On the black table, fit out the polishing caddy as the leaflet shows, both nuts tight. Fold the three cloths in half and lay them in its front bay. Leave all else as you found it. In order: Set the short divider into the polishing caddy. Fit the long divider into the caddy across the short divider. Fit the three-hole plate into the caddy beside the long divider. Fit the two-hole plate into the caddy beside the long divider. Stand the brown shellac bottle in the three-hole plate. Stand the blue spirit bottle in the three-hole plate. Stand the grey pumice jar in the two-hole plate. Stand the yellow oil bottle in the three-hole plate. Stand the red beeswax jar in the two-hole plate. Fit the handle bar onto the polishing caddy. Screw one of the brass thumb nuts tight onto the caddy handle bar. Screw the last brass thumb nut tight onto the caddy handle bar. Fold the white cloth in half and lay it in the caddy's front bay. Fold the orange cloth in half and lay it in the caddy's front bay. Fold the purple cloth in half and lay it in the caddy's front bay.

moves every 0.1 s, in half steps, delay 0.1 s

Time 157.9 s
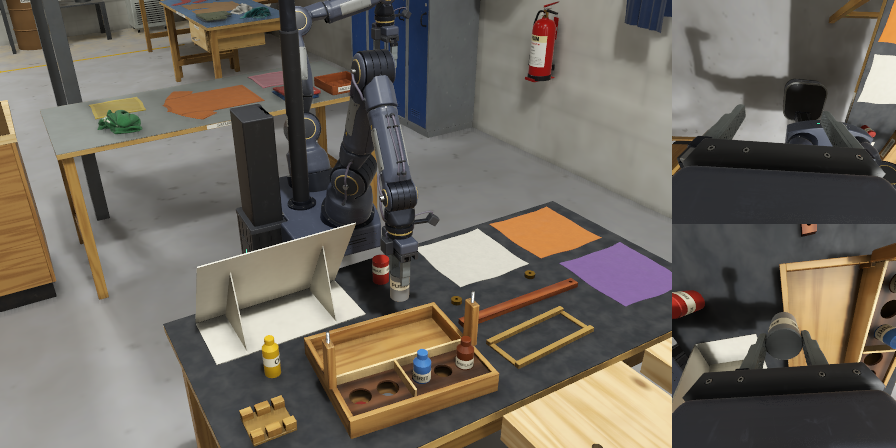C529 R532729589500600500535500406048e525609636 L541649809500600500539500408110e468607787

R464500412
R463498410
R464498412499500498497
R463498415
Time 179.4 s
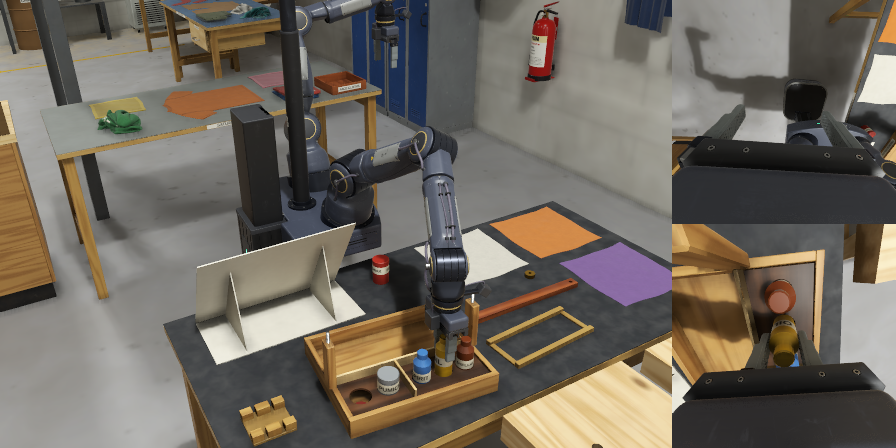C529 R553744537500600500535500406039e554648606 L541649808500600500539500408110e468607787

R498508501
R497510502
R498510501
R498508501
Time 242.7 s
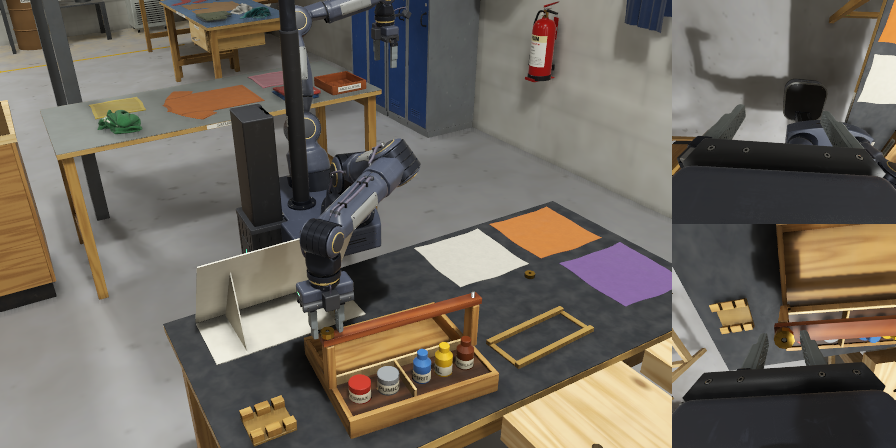C529 R489718528499600501589500546046e530649593 L541649808500600500539500408110e468607787

R498498501500376500500
R499498503500374500500
R499498503500376500500
R498496501500376500500
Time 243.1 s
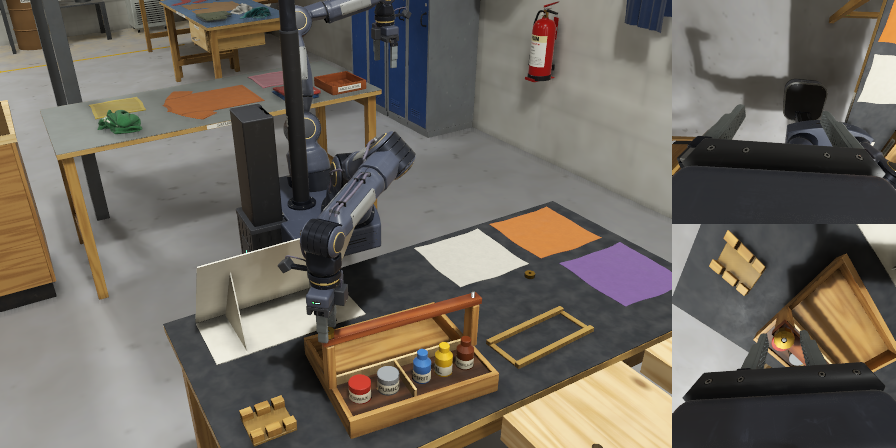C529 R489719528499600500519500598046e527645594 L541649808500600500539500408110e468607787

R498498501500378500500
R498498501500374500500
R499498503500376500500
R498498501500376500500
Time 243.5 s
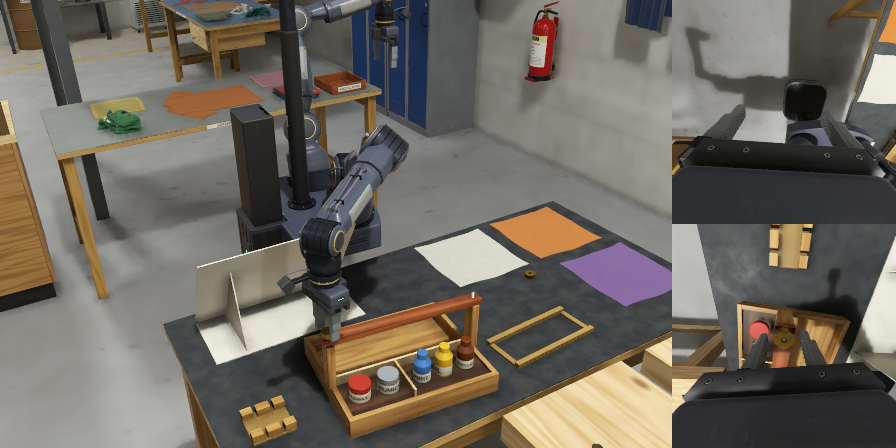C529 R489718528500600499435500576046e524642596 L541649808500600500539500408110e468607787

R498498501500400500500
R499498503500446500500
hold
hold
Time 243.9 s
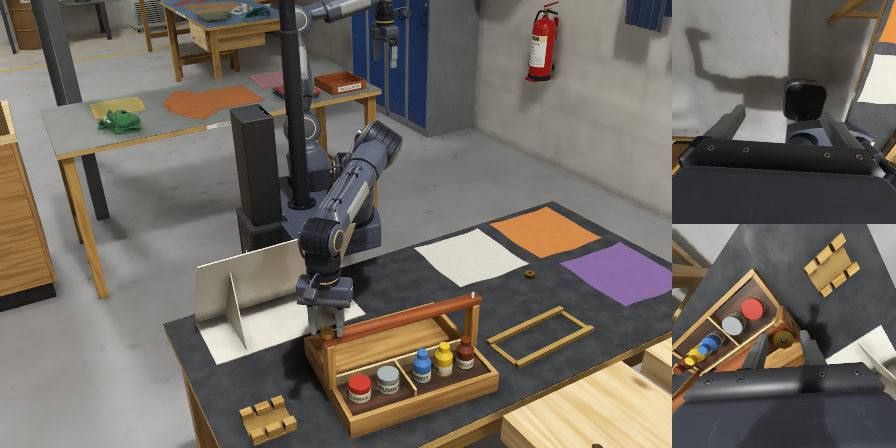C529 R489718528500600499401500517046e521639597 L541649808500600500539500408110e468607787

hold
hold
R498500501500500500497
hold
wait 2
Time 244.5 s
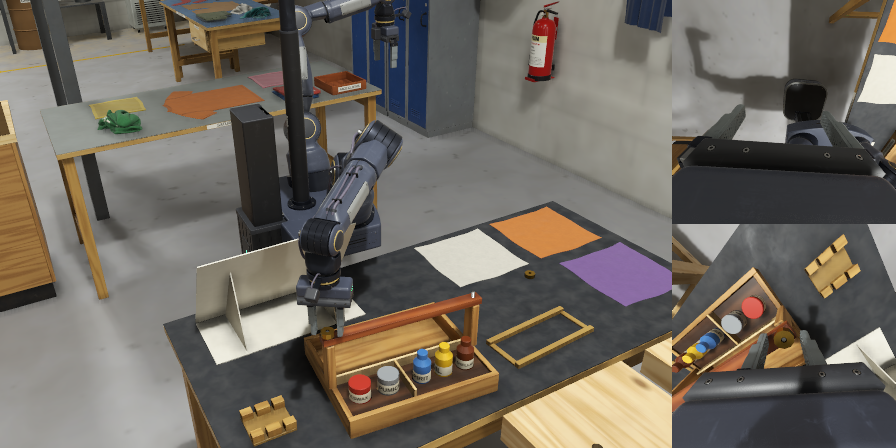C529 R489718528500600499401500517046e521639596 L541649808500600500539500408110e468607787

hold
R499498503500500500497
hold
R498498501500500500497
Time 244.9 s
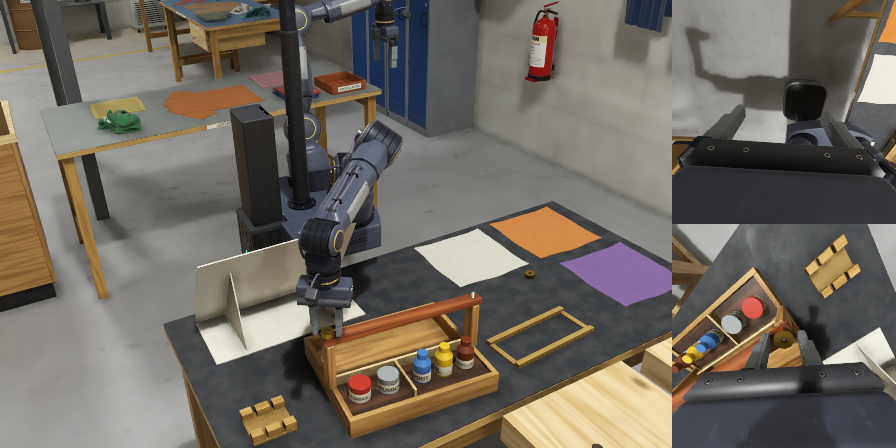C529 R489718528500600499401500517040e521639596 L541649808500600500539500408110e468607787

R498498501
R498498501500500500497
hold
R499498503500500500497
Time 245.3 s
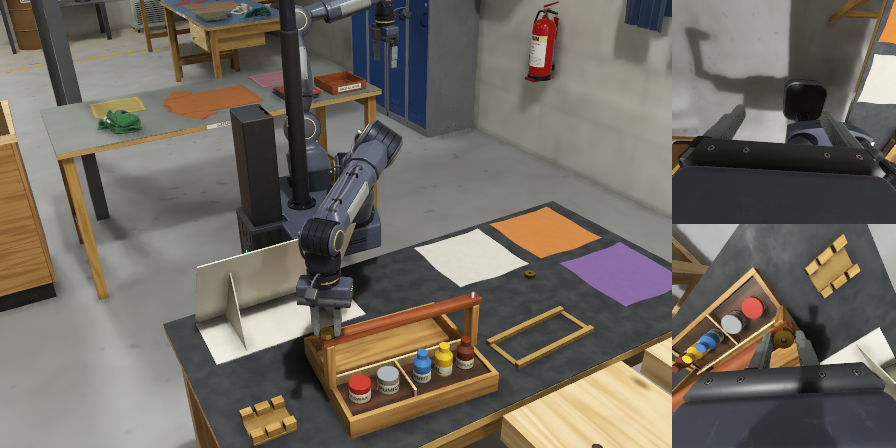C529 R489718528500600499401500517034e521640596 L541649808500600500539500408110e468607787

hold
R498498501500500500497
hold
R498498501500500500497
R498498501500500500497
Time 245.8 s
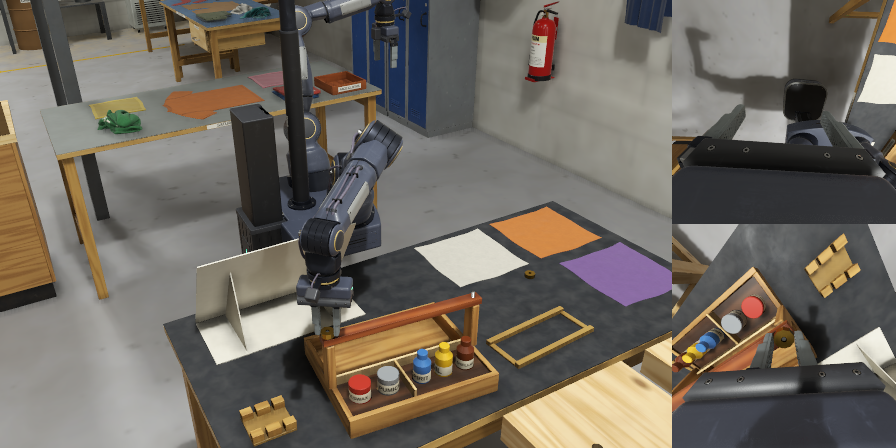C529 R489718528500600500401500517030e521640596 L541649808500600500539500408110e468607787

R498498501500500500497
hold
R498498501500500500497
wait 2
R498498501499516498500
R498498501499546498500
R498500501500572500500
R498500501500582500500
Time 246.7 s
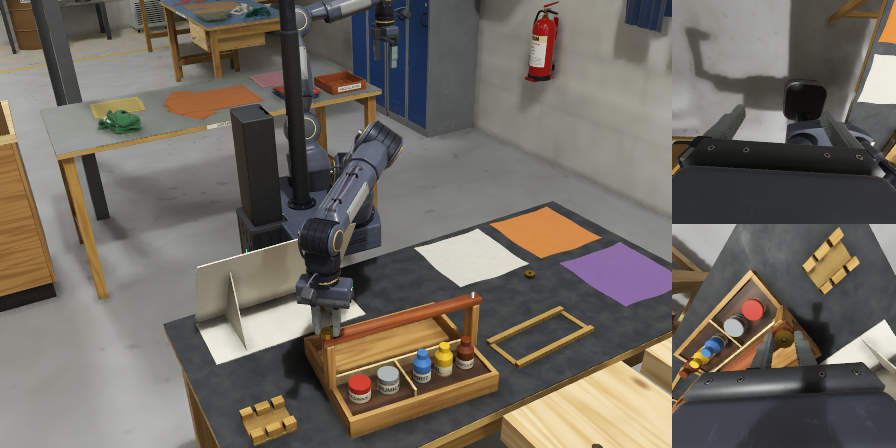C529 R489718528501600500407501537030e522640596 L541649808500600500539500408110e468607787

R499500503500584500500
R499500503500582500500
R499500503500582500500
R499498503500582500500
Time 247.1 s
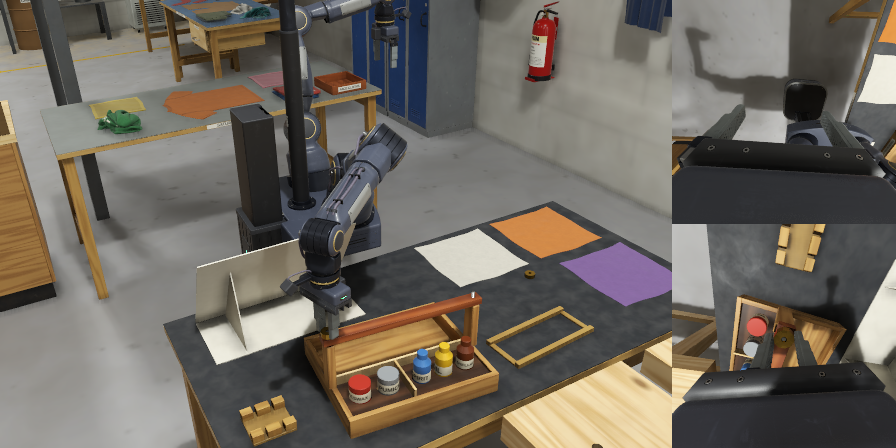C529 R489718528500600500444500583030e524642596 L541649808500600500539500408110e468607787

R499498503500584500500
R499498503500582500500
R499498503500580500500
R499498503500584500500
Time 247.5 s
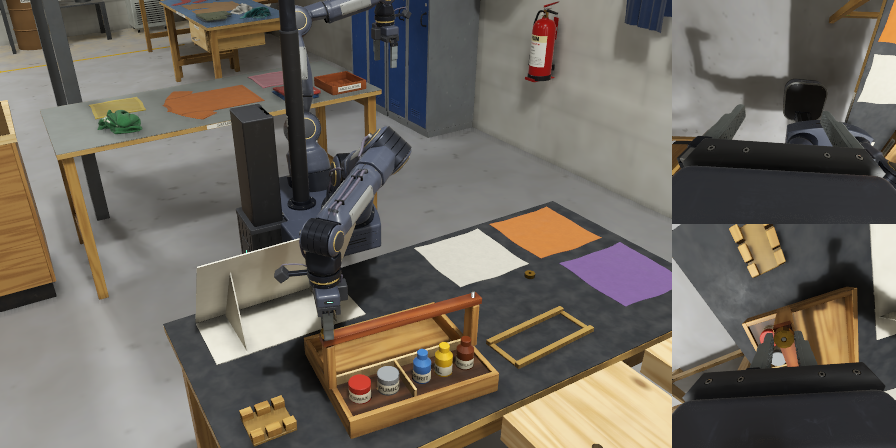C529 R489718528500600500500500600030e526644595 L541649808500600500539500408110e468607787

R499498503500584500500
R498498501500582500500
R498498501500582500500
R499498503500580500500
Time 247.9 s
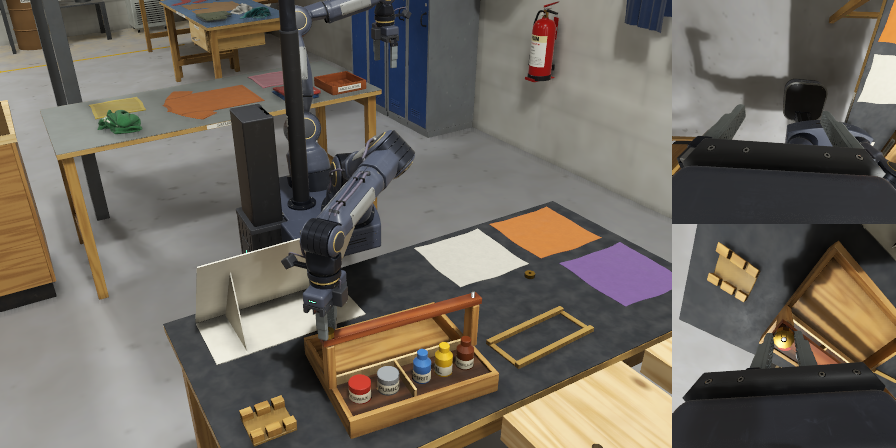C529 R489718528499600500557500582030e528646594 L541649808500600500539500408110e468607787

R499498503500584500500
R499498503500582500500
R499498503500582500500
R499498503500582500500
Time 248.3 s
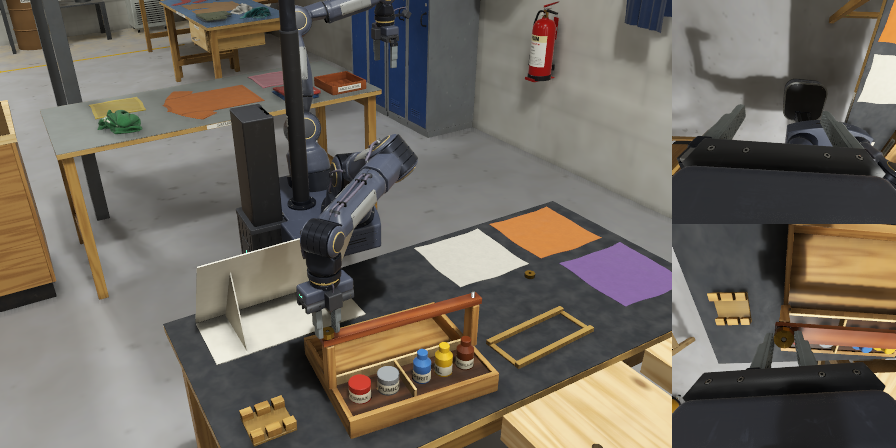C529 R489718528499600500591500542030e529647594 L541649808500600500539500408110e468607787

R499498503500584500500
R499498503500568500500
R499498503500536500500
hold
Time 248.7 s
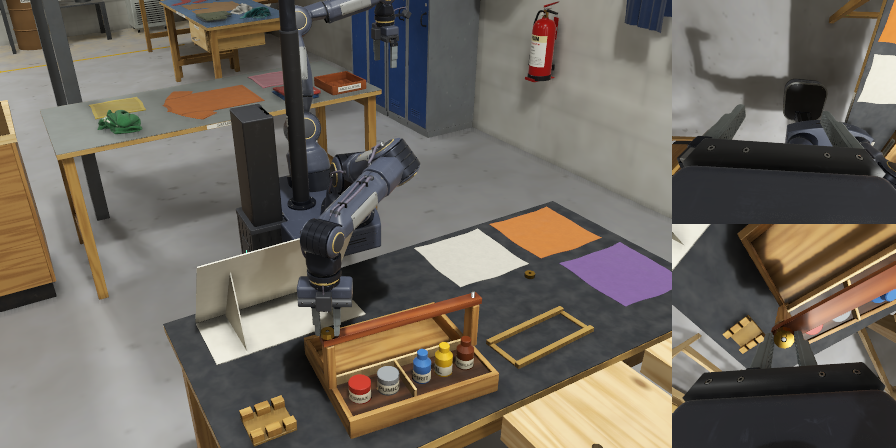C529 R489718528500600501599500488030e530649593 L541649808500600500539500408110e468607787

hold
R499498503500500500516
hold
hold
hold
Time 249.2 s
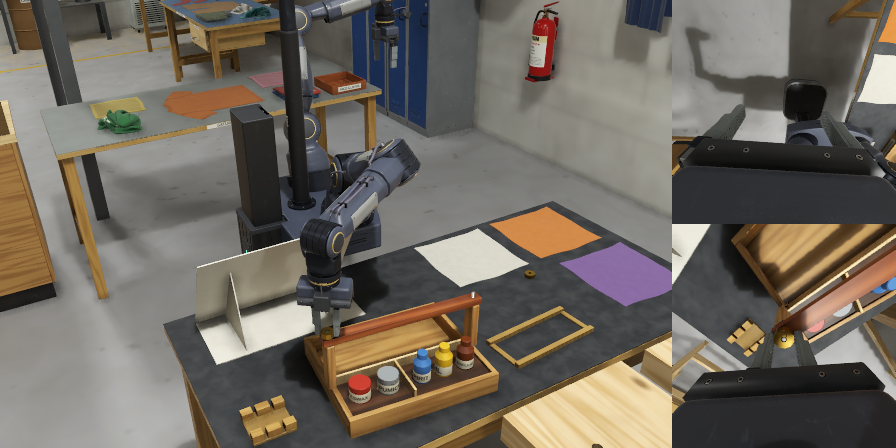C529 R489718528500600501598500483033e531649593 L541649808500600500539500408110e468607787

hold
R498498501
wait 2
R498498501500494500500
R498498501500456500500
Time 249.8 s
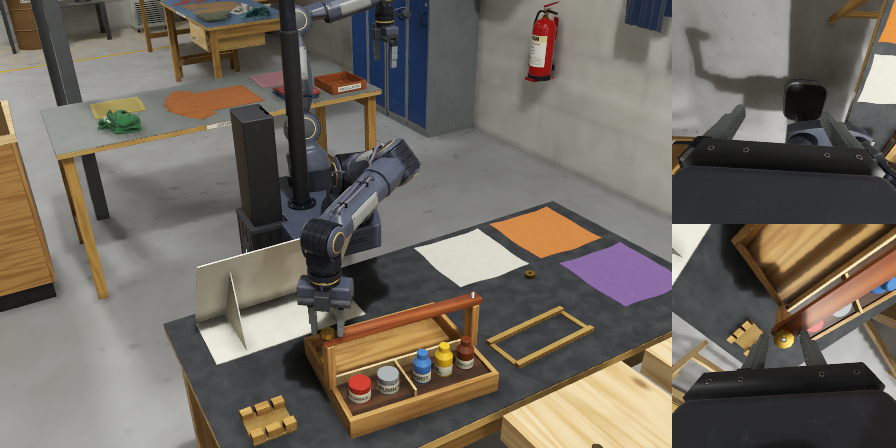C529 R489718528500600501598500483046e531649593 L541649808500600500539500408110e468607787

R497498502500408500500
R498498504500384500500
R498498501500376500500
R500498500500374500500
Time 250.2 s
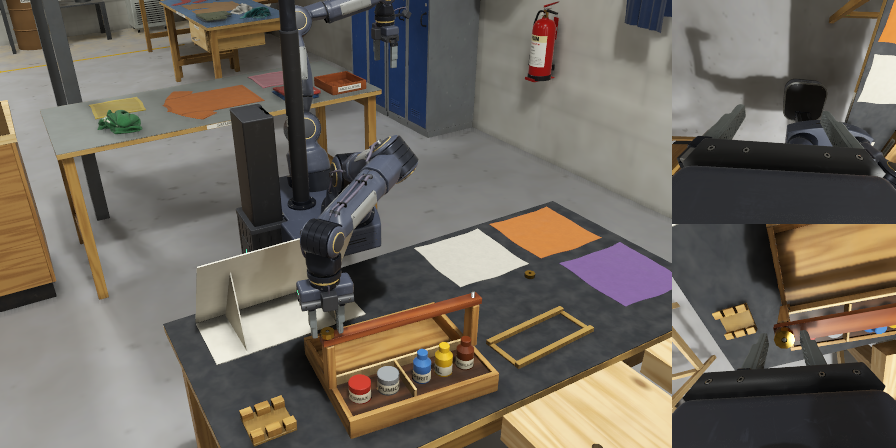C529 R489718528499600501593501536046e529647594 L541649808500600500539500408110e468607787

R498498501500376500500
R499498503500376500500
R499498503500376500500
R498498501500378500500
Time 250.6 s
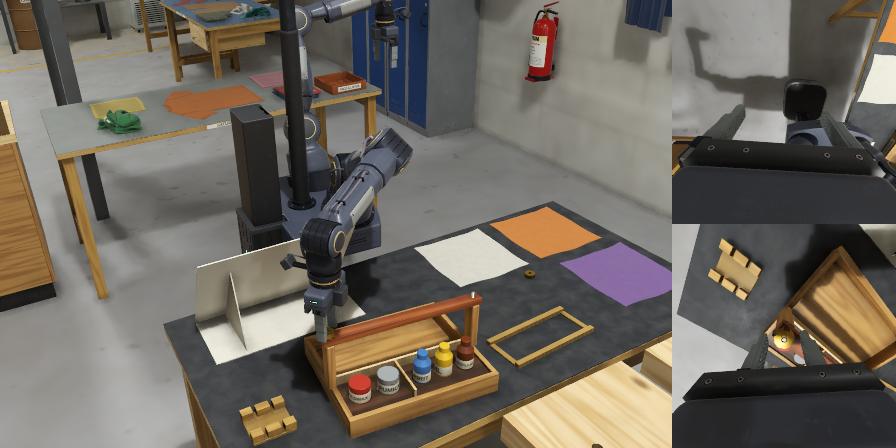C529 R489718528499600500529500596046e526643595 L541649808500600500539500408110e468607787

R498498501500376500500
R498498501500378500500
R499498503500374500500
R499498503500378500500
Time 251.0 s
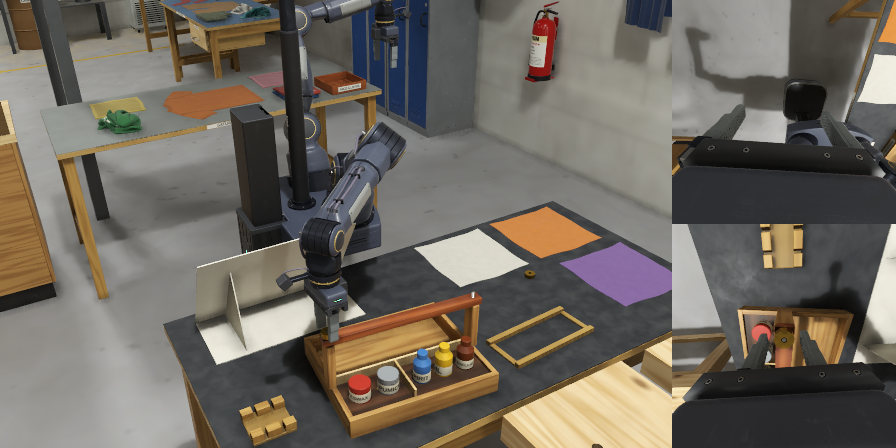C529 R489718528500600499435501576046e522639596 L541649808500600500539500408110e468607787

R501498502500382500500
R498498501500422500500
R498498501500466500500
hold
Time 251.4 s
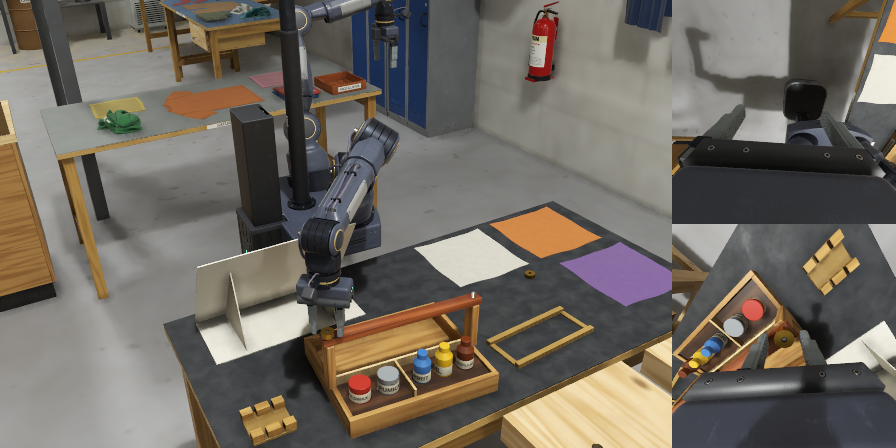C529 R489718528500600499402501520046e519638597 L541649808500600500539500408110e468607787

hold
hold
R499498503500502500497
hold
R500498500500500500500
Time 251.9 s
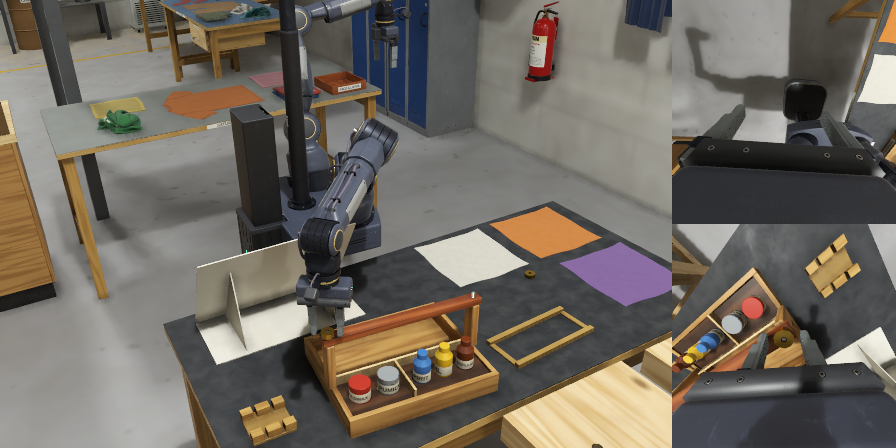C529 R489718528500600499402501518044e519638597 L541649808500600500539500408110e468607787

R500500500500500500497
hold
R499498503500500500497
hold
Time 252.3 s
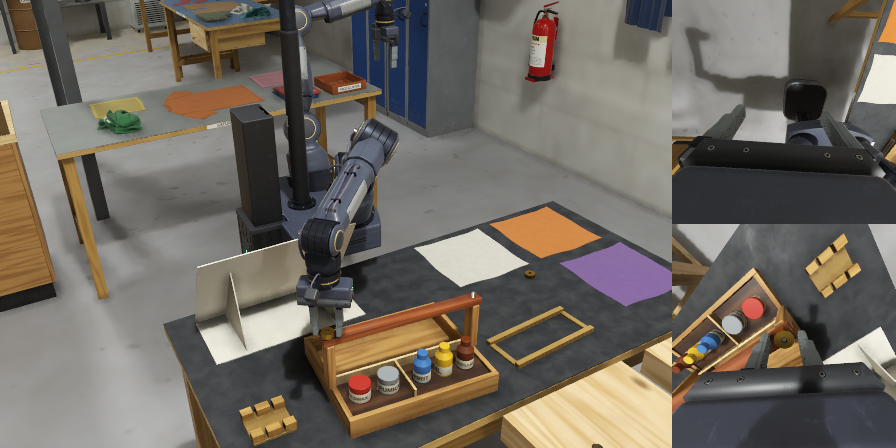C529 R489718528500600499402500518037e519638597 L541649808500600500539500408110e468607787

R498498501500500500497
hold
R498498501500500500497
hold
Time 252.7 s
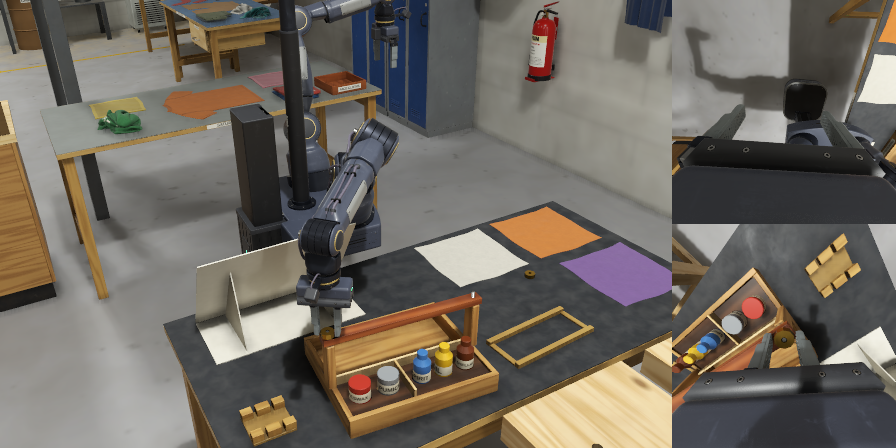C529 R489718528500600499402500518031e519638597 L541649808500600500539500408110e468607787

R499498503500500500497
hold
R499498503500500500497
R499498503500500500497
R499498503500500500497
hold
R499498503500500500497
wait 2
R499498503500514500500
R498498501500542500500
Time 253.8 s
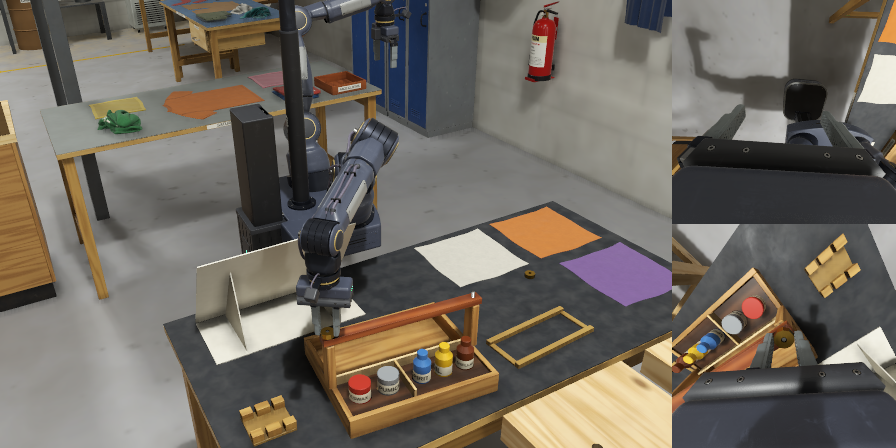C529 R489718528500600499402500521030e519638597 L541649808500600500539500408110e468607787

R498498501500566500500
R498498501500576500500
R499498503500578500500
R499498503499578498500
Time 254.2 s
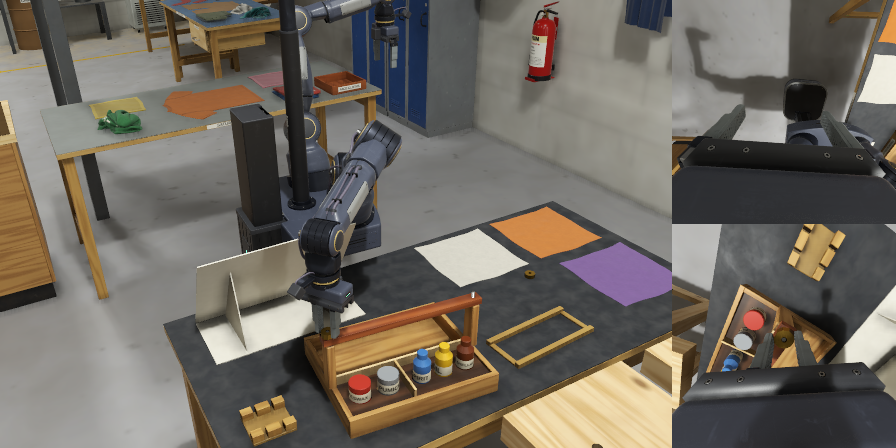C529 R489718528500600500421500561030e521639596 L541649808500600500539500408110e468607787

R499498503500576500500
R499498503500574500500
R499500503500548500500
hold
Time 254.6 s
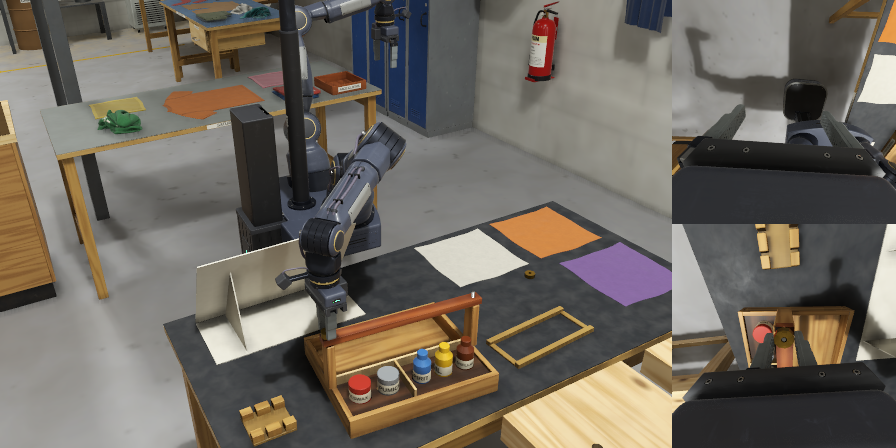C529 R489718528500600499464500593030e523641596 L541649808500600500539500408110e468607787

hold
R498498501500500500500
hold
hold
R498498501500500500516
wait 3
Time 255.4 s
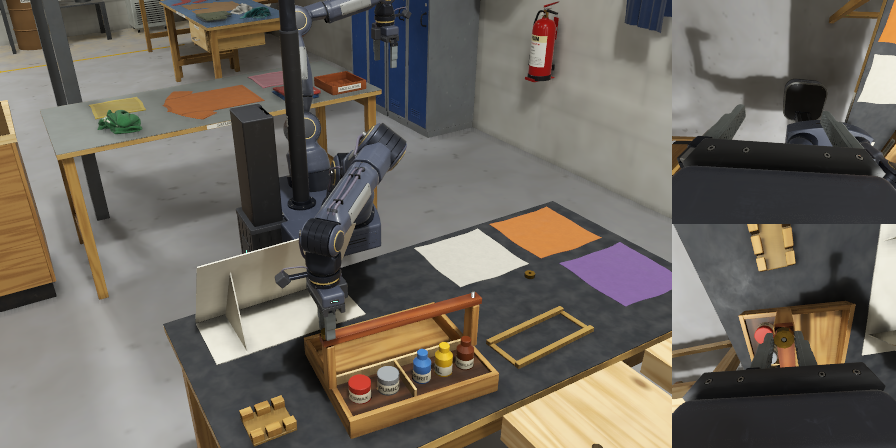C529 R489718528500600500466500594030e523641596 L541649808500600500539500408110e468607787

hold
R499500503
hold
hold
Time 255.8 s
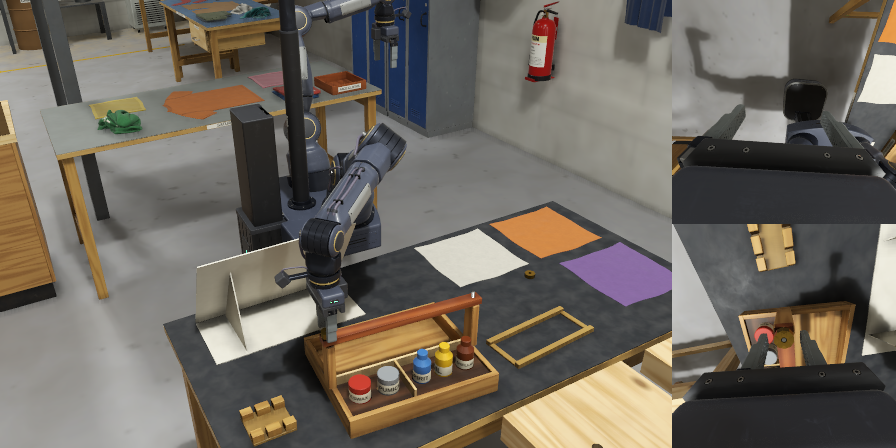C529 R489719528499600500466500594046e523641596 L541649808500600500539500408110e468607787

hold
R498498501499500498497
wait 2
R499498503500500500497
hold
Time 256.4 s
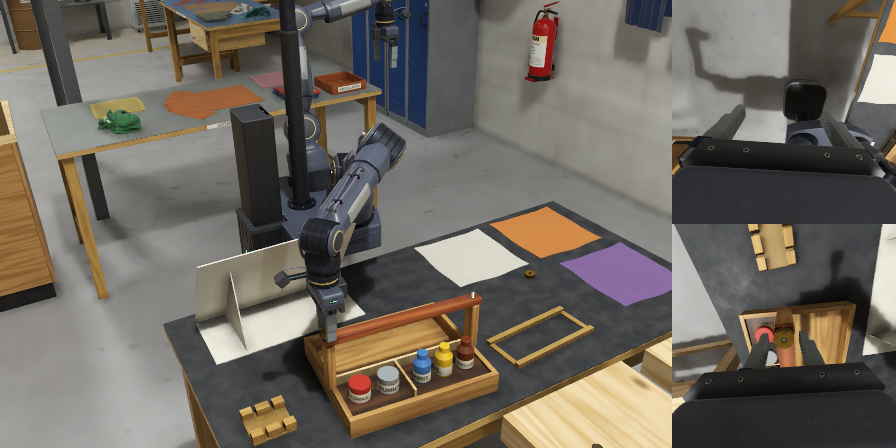C529 R489718528500600499466501594039e523641596 L541649808500600500539500408110e468607787

R498498501500500500497
R498498501
R498498501500500500497
hold
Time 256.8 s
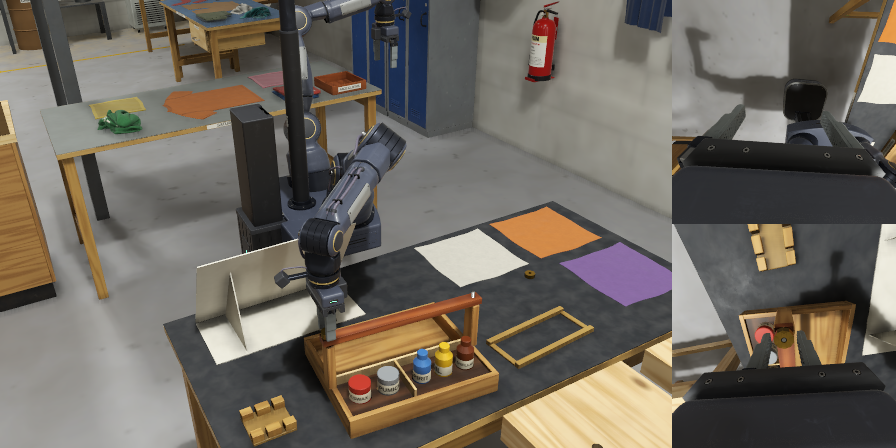C529 R489718528500600499466501594033e523641596 L541649808500600500539500408110e468607787

R501498502500500500497
hold
R499498503498500501497
hold
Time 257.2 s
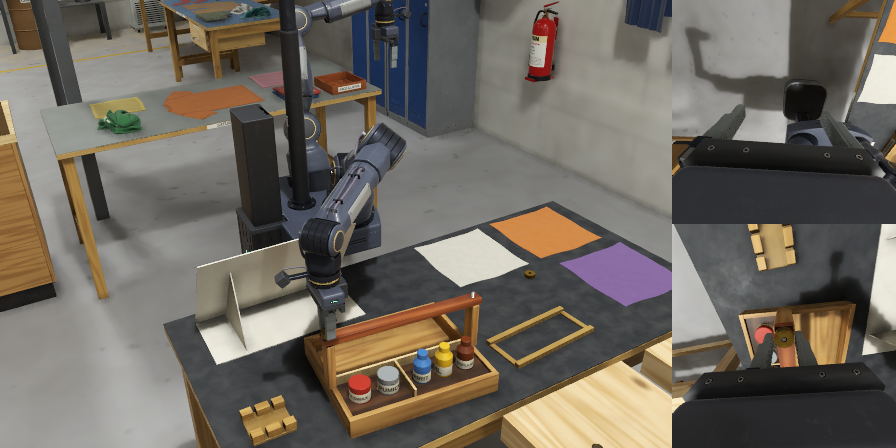C529 R489718528500600500466500594030e523641596 L541649808500600500539500408110e468607787

R498498501500500500497
R498498501500500500497
R498498501500500500497
R498498501500500500497
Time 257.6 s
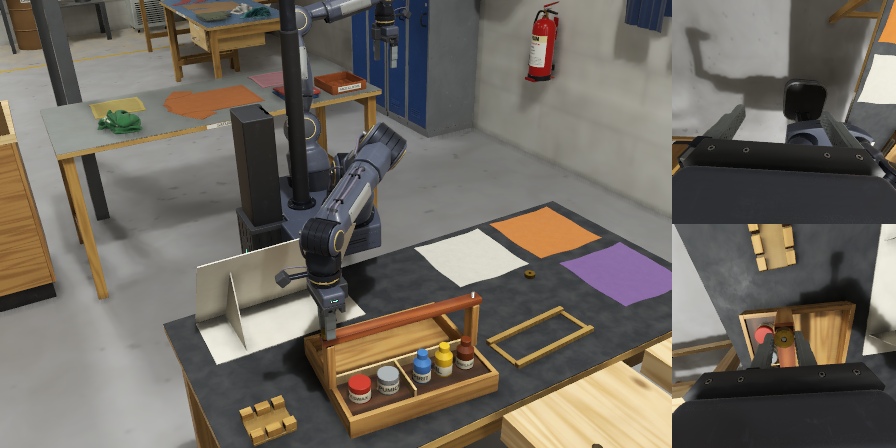C529 R489718528500600499466501594030e523641596 L541649808500600500539500408110e468607787

hold
hold
R498498501500506500497
R498498501500518500500
R498498501500528500500
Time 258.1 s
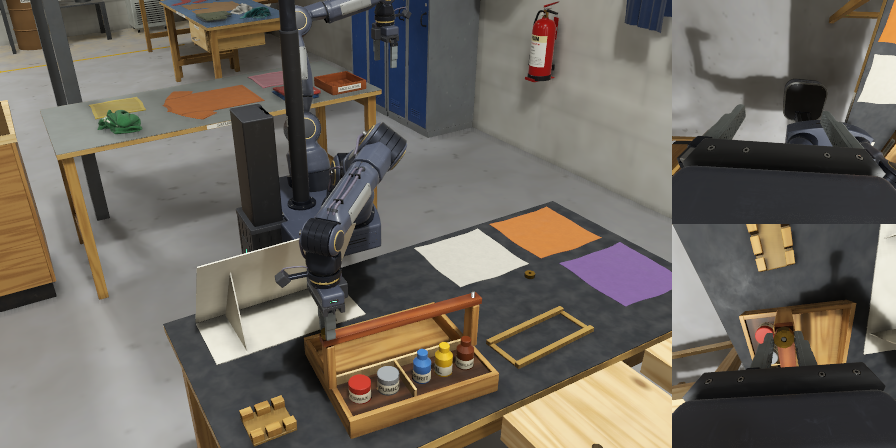C529 R489718528500600499469501595030e523641596 L541649808500600500539500408110e468607787

R498498501500532500500
R498498501500532500500
R498498501500532500500
R498498501500532500500
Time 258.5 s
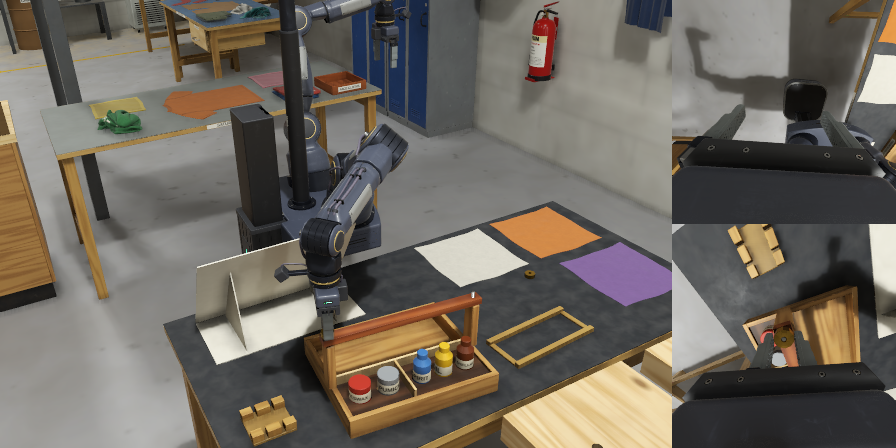C529 R489718528500600499494500600030e524642596 L541649808500600500539500408110e468607787

R499498503500532500500
R499498503499530498500
R498498501499532498500
R498498501500532500500
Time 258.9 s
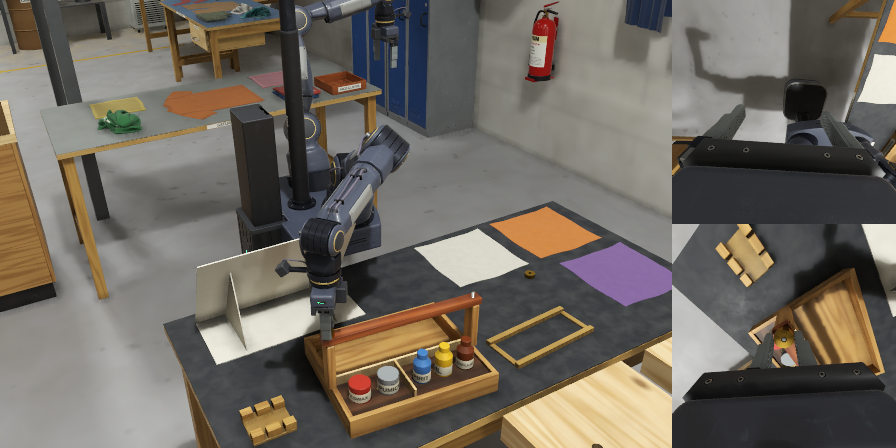C529 R489718528500600499517501598030e525642595 L541649808500600500539500408110e468607787

R498498501500532500500
R499498503500532500500
R499498503500532500500
R499498503500532500500
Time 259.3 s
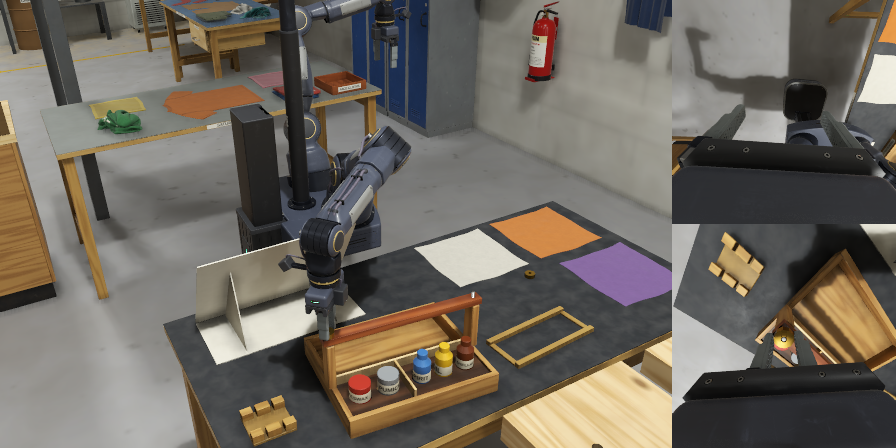C529 R489718528500600499537501593030e526643595 L541649808500600500539500408110e468607787

R499498503500532500500
R499498503500532500500
R499498503500530500500
R499498503500524500500
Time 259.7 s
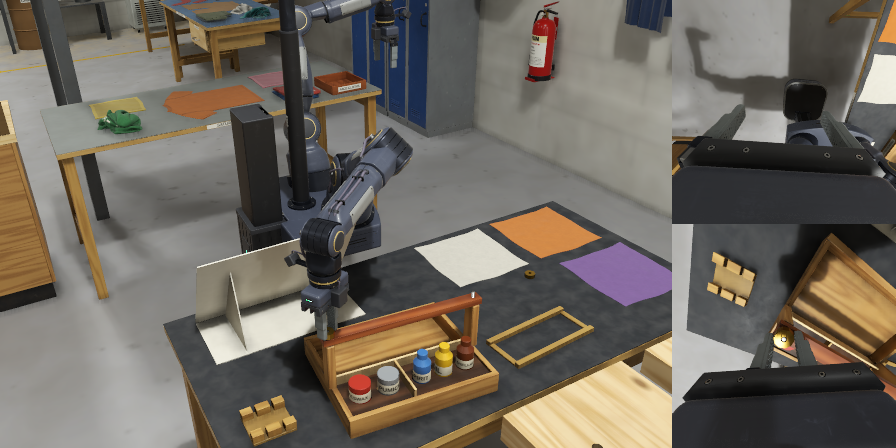C529 R489718528500600499557501582030e526644595 L541649808500600500539500408110e468607787

R499498503500514500500
hold
hold
R499498503499502498500
R499498503499528498500
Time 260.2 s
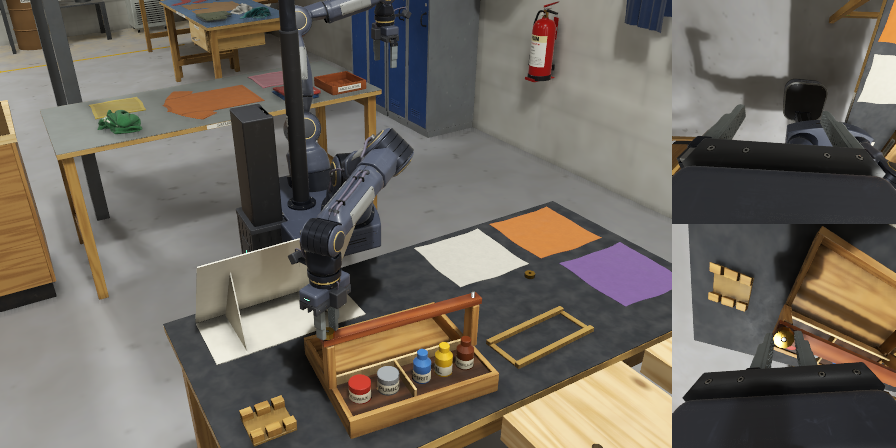C529 R489718528499600500564501577030e527644595 L541649808500600500539500408110e468607787

R498500501500558500500
R498500501500574500500
R498500501500576500500
R499498503499576498500
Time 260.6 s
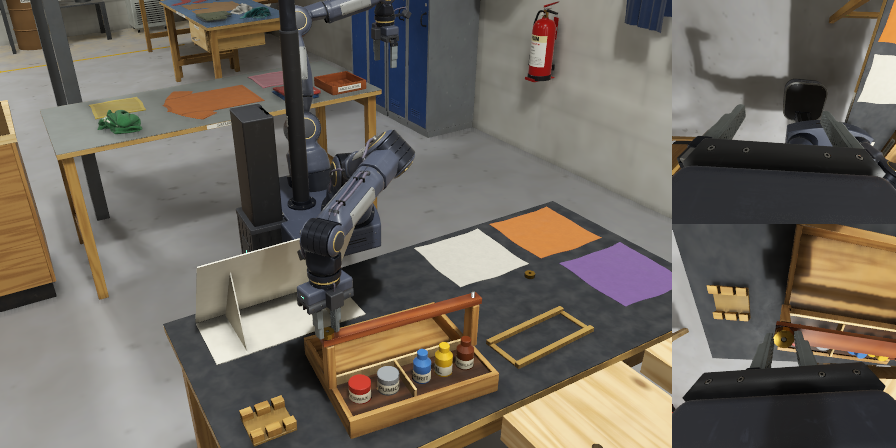C529 R489718528500600499589501545030e528646594 L541649808500600500539500408110e468607787

R499498503499576498500
R499498503500578500500
R499498503500562500500
R499498503500534500500
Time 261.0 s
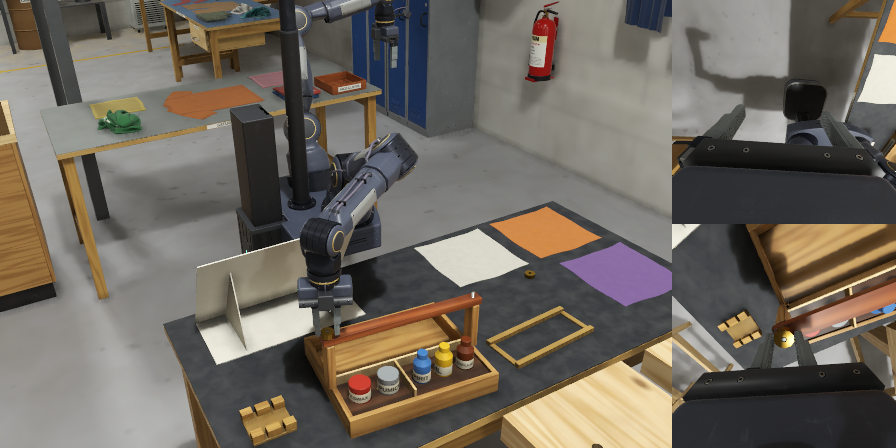C529 R489718528500600499600500498030e530647594 L541649808500600500539500408110e468607787

hold
hold
R499498503500500500516
hold
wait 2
